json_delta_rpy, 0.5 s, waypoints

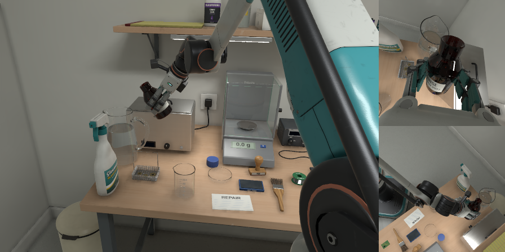R 823 -246 253, 59 19 -79, 57 -79 24, 69. Camera 12 255 583, 71 -57 -41, -62 -78 2

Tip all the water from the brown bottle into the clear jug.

{"arm": {"position": {"x": 47.4, "y": 31.7, "z": 18.3}, "rotation": {"roll": -7.7, "pitch": 2.6, "yaw": -2.1}, "grip": 0.45}}
